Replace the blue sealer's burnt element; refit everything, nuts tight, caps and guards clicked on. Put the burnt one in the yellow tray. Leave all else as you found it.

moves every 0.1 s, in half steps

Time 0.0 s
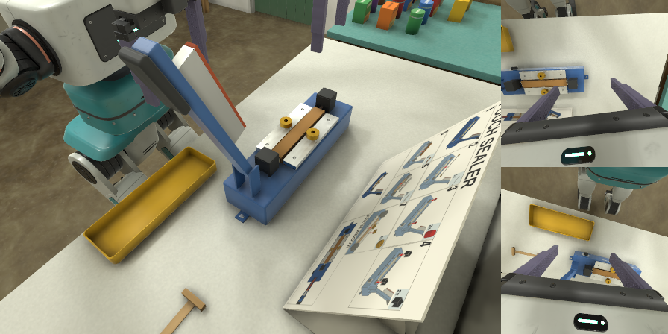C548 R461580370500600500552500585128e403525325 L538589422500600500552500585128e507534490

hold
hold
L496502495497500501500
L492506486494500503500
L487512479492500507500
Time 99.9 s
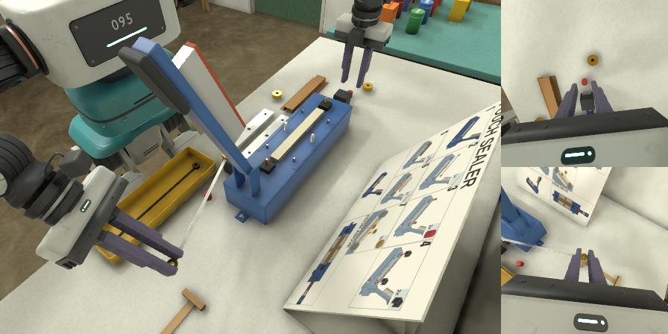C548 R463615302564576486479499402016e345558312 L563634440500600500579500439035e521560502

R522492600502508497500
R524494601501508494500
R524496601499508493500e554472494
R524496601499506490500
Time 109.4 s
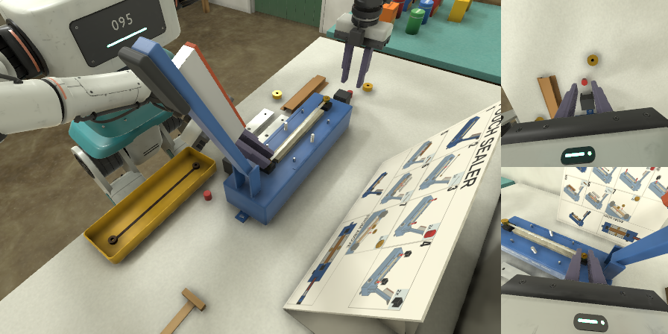C548 R501622358577557473466501406015e408553320 L563634440500600500579500439035e521560502

R502504501497500501500
R502504501496500502500
hold
hold
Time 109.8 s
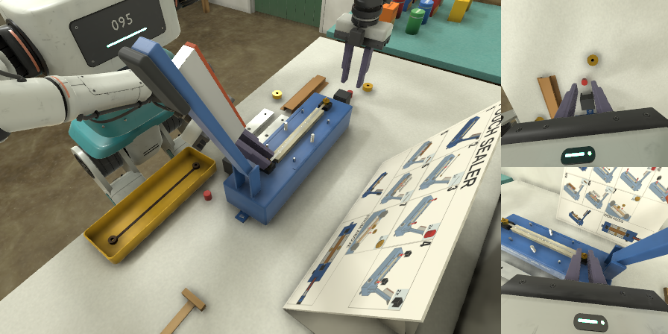C548 R501622358576558472466499406015e409553321 L563634440500600500579500439035e521560502

R500502500500498500510
R500502500500498500509
R500502500500500500500
hold
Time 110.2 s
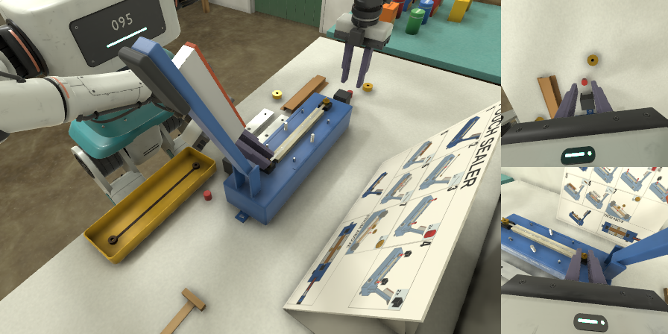C548 R501622358577558472467499406021e409553321 L563634440500600500579500439035e521560502

hold
hold
R500496500
R500486500e498484503 L500494500
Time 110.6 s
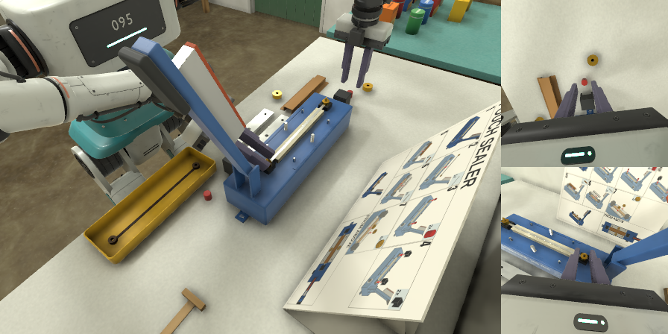C548 R501622358577558472467499406024e409553321 L563634440500600500579500439035e521560502

R499474502 L502488501
R495472504501500503500 L502490501
R487480507502500508500
R479494513506496515500
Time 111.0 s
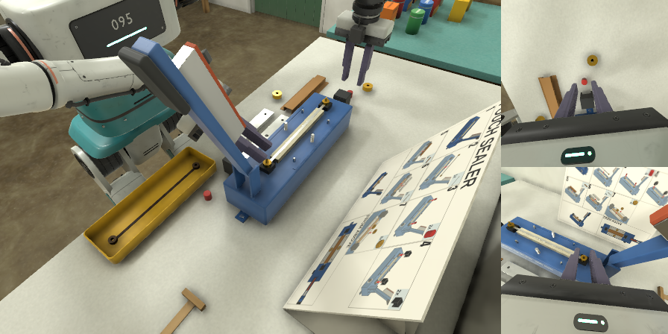C548 R499617359574562473467498406024e407548321 L563633440500600500579500439035e520560502

R469506519506490522500
R466510520509486526500e476472498
R466512520508482527500
R465512517506476526500
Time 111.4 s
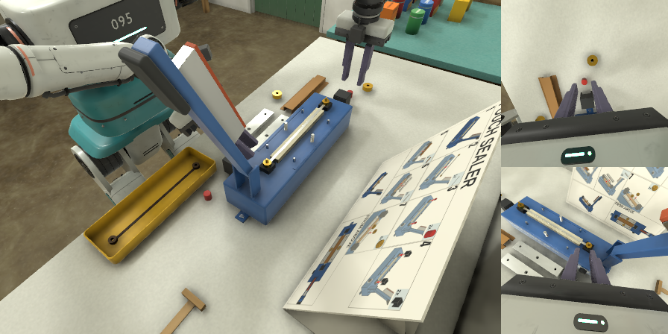C548 R491619363563576485479498402024e403543321 L563632440500600500579500439035e521560502

R465512517506472526500
R466512515503470527500
R468510516501466526510
R465510517501460523500
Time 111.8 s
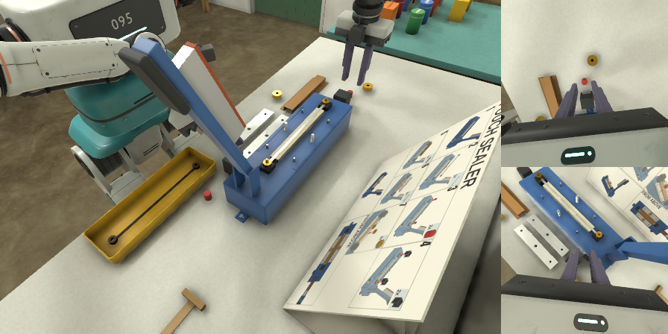C548 R485621367551586499500498400024e397541319 L563633441500600500579500439035e521560502

R463512516498456524500
R462514515495450525500
R459514516493442524500
R455516514490432522500
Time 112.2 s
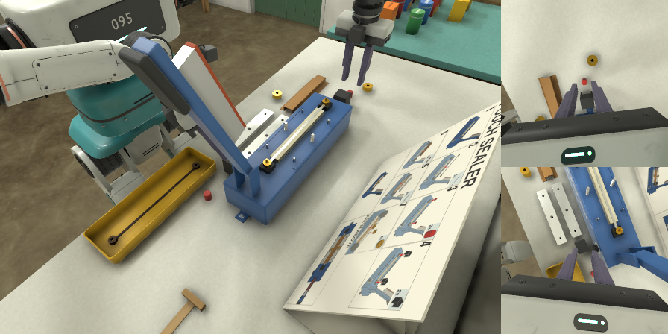C548 R475624370530595513544499410034e396544317 L563633440500600500579500439035e521560502

R455516511488424521500
R458516509486418517500
R464514503486414513500e520512505
R470512492485412510500e519510506
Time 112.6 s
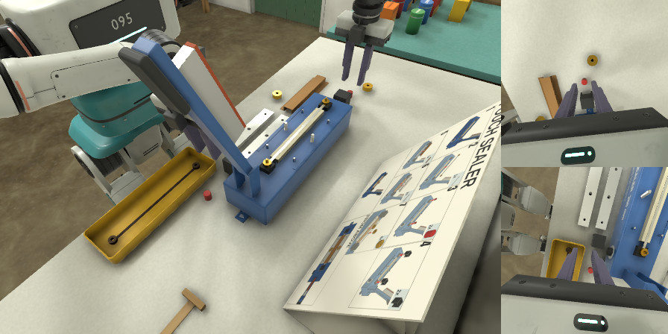C548 R466628371509599515589499454034e400548317 L563633441500600500579500439035e521560502

R477512484485412506500e518512505
R485512478486412504500e513514501
R492510470487412502500e512510502
R497510464489412499500
